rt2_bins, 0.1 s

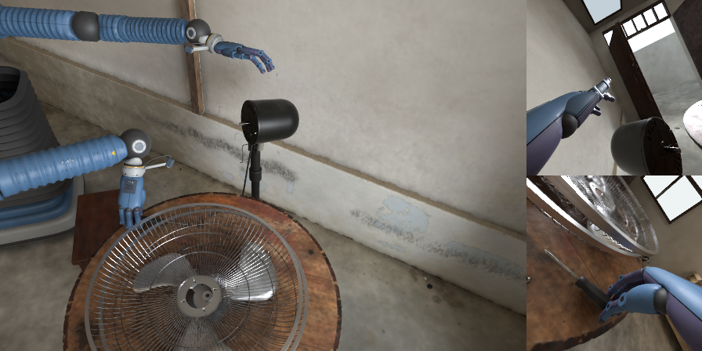R 640 -739 701, -9 6 -99, -32 -95 -3, 20, tips 14 28 144, 25 63 143, 7 63 144, -10 52 137. L 1041 -453 940, 25 -65 -72, -70 39 -59, 0, tips 62 -120 84, 33 -128 136, -18 -139 134, -20 -125 135. Camera 765 -1476 1616, 23 65 -73, 96 -29 5

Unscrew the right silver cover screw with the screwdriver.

0 128 128 127 128 128 128 245 128 128 128 128 128 128 128 128 128 128 128 128 128 128 128 128 128 128 254 128 128 128 128 128 128 128 128 128 128 128 128
